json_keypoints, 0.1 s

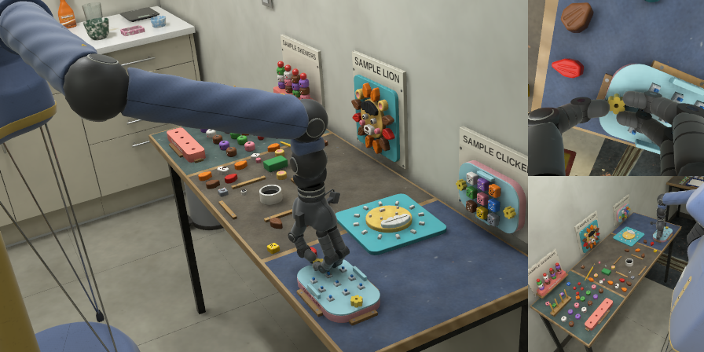R 317 -956 832, -1 0 -100, -4 -100 0, 13, tips 0 -20 158, 15 18 160, -15 12 161. Base. Camera -620 -1880 1735, 59 67 -45, 71 -70 -11
{"arm": {"points": [317.5, -955.4, 951.6, 317.3, -939.4, 831.5, 316.0, -971.9, 831.6], "thumb": [0.0, -20.0, 158.3], "index": [15.2, 18.3, 160.0], "middle": [-15.2, 11.8, 161.1]}, "base": [0.0, 0.0, 0.000]}

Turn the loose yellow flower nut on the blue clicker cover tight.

{"arm": {"points": [319.2, -955.5, 950.8, 319.0, -937.2, 830.8, 317.8, -974.0, 830.8], "thumb": [0.0, -22.5, 158.3], "index": [15.2, 20.8, 160.0], "middle": [-15.2, 14.4, 161.1]}}
